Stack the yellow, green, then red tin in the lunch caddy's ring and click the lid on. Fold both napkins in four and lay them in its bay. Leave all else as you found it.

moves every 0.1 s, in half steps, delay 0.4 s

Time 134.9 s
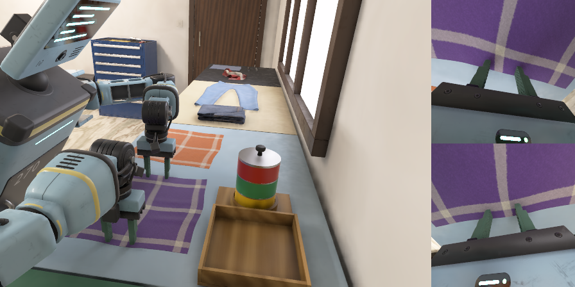C524 R452624382501600500600499491047e429573309 L458624454500600500400500509050e451568532

hold
R501506498500500500494 L500508500500500500494
hold
R500504500499500502494 L500506500500500500494
R500506500499500502494
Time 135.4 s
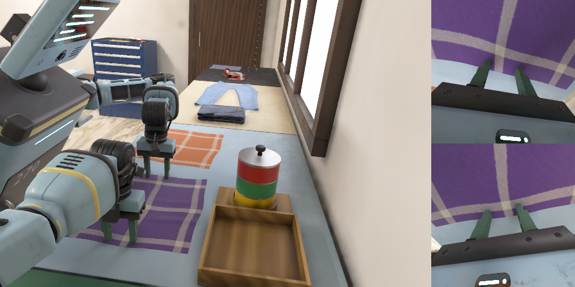C524 R452624382500600500600500491050e429573309 L458625454500600500400500509050e451568532

L500506500500500500494
R500506497502500501494
L500506500502500501494
R500506500500500500494
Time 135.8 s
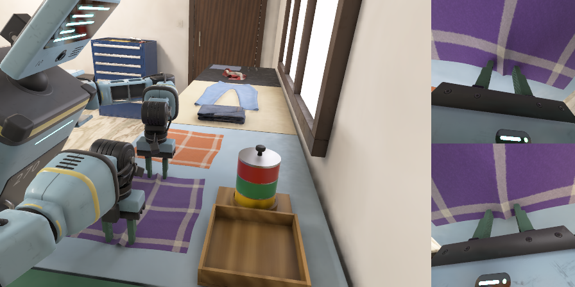C524 R452624382500600500600500491043e429573309 L458625454500600500400500509039e451568532

L502508501500500500494
R500506500499500502494
L500506500500500500494
R501504498500500500494
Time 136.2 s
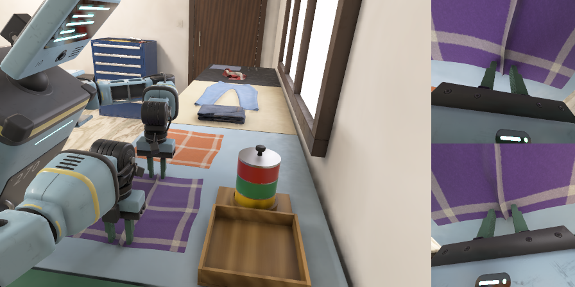C524 R452624382500600500600500491032e429573309 L458625454500600500400500509027e451568532

L500508500500500500494
R500506500500500500495
L502506501500500503497
R501506498500500503497
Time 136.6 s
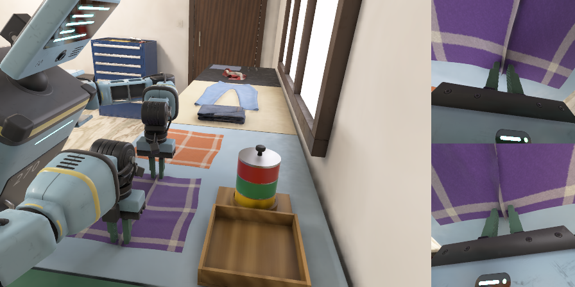C524 R452624382500600500600500491020e429573309 L458625454500600500400500509016e451568532

L500506500500500500497
R500506500500500500497 L500508500
hold
R498506499
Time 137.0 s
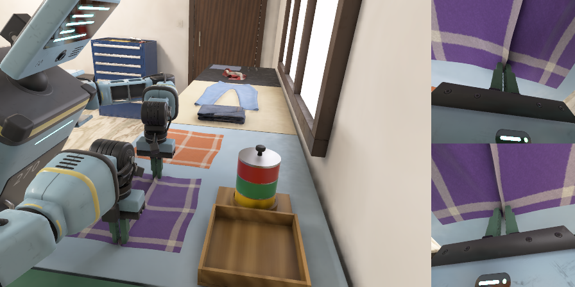C524 R452624382501600500600499491010e429573309 L458625454500600500400500509004e451569532

hold
L500506500500500500504
R500506500499500502504
hold
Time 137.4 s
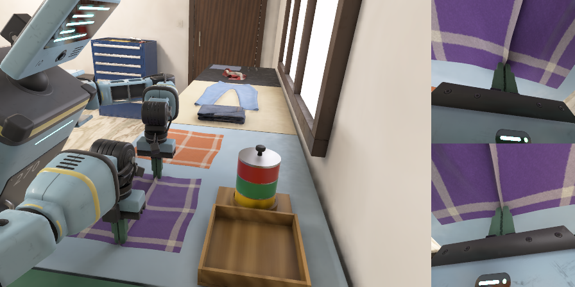C524 R452624382501600500600500491002e429573309 L458625454500600500400500509002e451569532

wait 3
R488478499 L489478501
R477448500 L476448502
R469420504 L469422501
R464410505 L463410502
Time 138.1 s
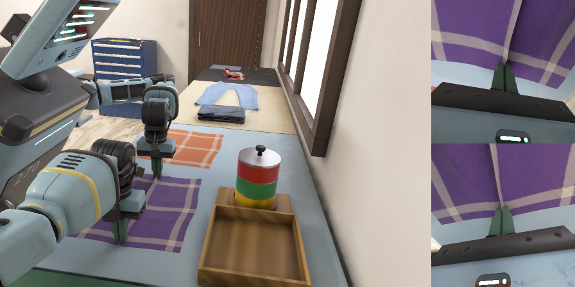C524 R452624382500600500600500491002e429573309 L458625454501600500400501509002e451569532

R462406503e496444502 L463406502500500503500e491442495
R465406503e493442502 L462406501
R464406505e497448508 L460406502
R465410503e494448508 L465410503
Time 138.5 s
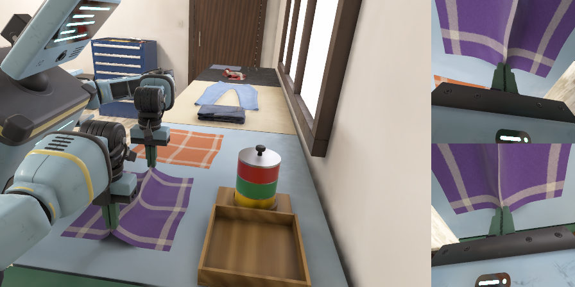C524 R447611383500600500600500491002e429569309 L453612455501600500400501509002e450564532

R478432503500500503500 L479432501500500503500
R499464502501500506500 L496462499501500506500
R530506498501500508500e497492500 L528506496501500508500
R556538496501500508500e501506498 L555538495501500508500
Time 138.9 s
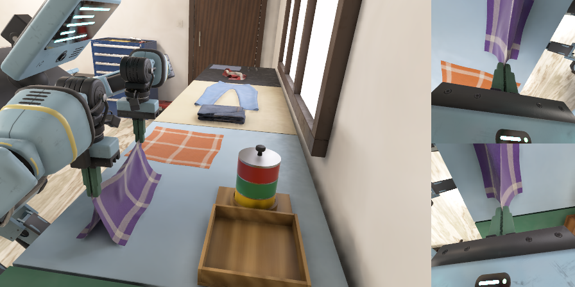C524 R438590384500600500600500491002e428557310 L445591455500600500400500509002e448551532

R573540494501500508500 L573542494501500508500
R581532494501500508500 L582530493501500508500
R581532494501500508500 L581532494501500508500
R575540495499500507500 L575540495499500507500
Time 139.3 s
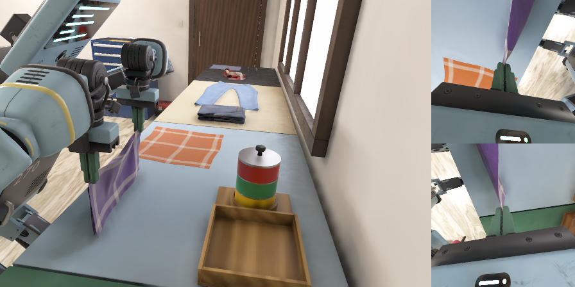C524 R440586383496600501599504491002e427551311 L447587455495600501401495509002e447547531

R568550494499500507500 L569550496499500507500e516526477
R562560495501500508500e521526519 L565558495501500508500
R561564494501500508500 L561564494501500508500
R559564495501500506500 L559566495501500506500
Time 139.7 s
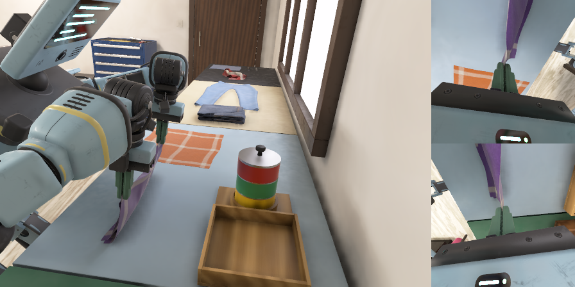C524 R456593382489599502599511491002e431557313 L462593453489599501401489509002e452555527

R558566497501500506500 L559566495499500507500
R558564497501500508500 L558564494499500507500
R554558496501500508500 L552558495501500506500
R545550497501500506523 L545548497501500506523
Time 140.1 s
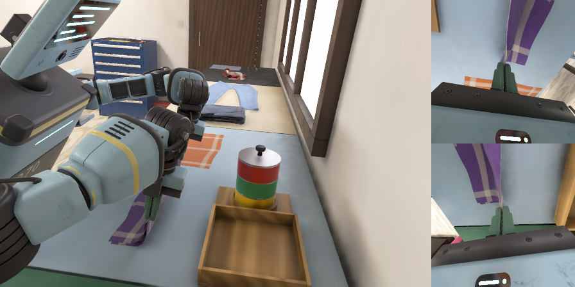C524 R471606381481598502598519491002e436563318 L478607452481598502402481509002e455562522

R528528499 L530528498
R513510500 L514510498
R506500499 L507500498
R506496499 L506496499
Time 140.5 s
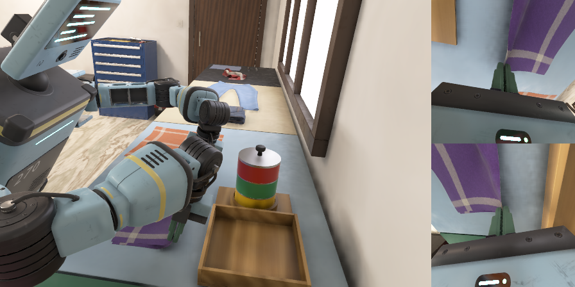C524 R482618380476597503597525491002e441570325 L489619451476597502403476509002e458569514

R512474501 L508474499e502478491
R514454505500496500500 L502450497500496500500
R511452516504480498500 L473452489504476498500
R509468527507462498500 L442470483508456496500
